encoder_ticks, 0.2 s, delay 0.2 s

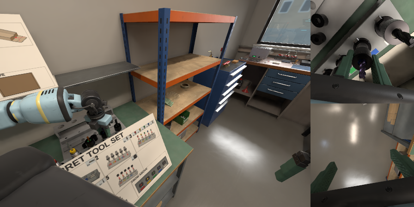R joints 91 62 -56 131 -76 112 -101, 319 -280 303, 0 1 -100, 17 99 1, 110. L joints 97 77 -94 116 -94 83 44, 374 402 147, 0 0 -100, 8 -100 0, 36. Torso joints 503. Base. Camera 115 30 604, 76 28 -58, 34 -94 0
3079,2758,1415,3536,1178,3317,902,110,3147,2927,979,3365,973,2993,2543,36,503,0,0,2048

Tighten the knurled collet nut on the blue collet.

3076,2758,1413,3535,1176,3316,901,110,3153,2926,968,3364,973,2989,1932,0,504,0,0,2048
